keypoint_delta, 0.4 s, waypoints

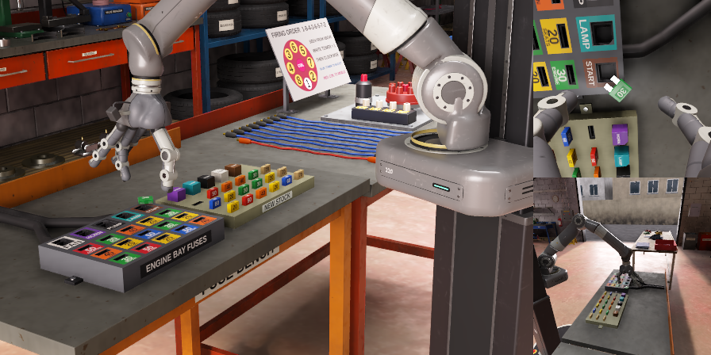R -263 487 1630, -7 99 -8, -77 0 63, 102, tips 0 -69 176, 30 125 157, 0 57 178, -30 124 158. Base. Camera 563, 0 29 96, 100 2 0

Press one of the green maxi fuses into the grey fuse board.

R497503511494499527512499441t500514500i500500500m500481500r500501500 B500500500
